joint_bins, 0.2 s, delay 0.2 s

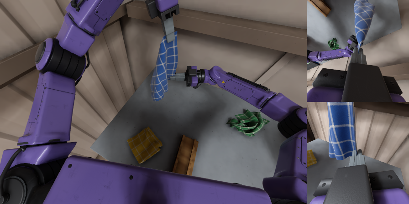R joints 87 42 80 81 14 -60 -101, 567 -25 191, -4 99 -15, 95 8 31, 2. L joints 108 15 117 68 -28 -138 -132, 521 15 415, 11 -29 -95, 91 41 -2, 2. Torso joints 746. Base. Head 9 56. Camera 120 11 600, 55 8 -83, 15 -99 0

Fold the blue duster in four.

135 132 123 133 123 132 135 8 127 129 129 128 125 131 129 8 128 128 128 128 128 128
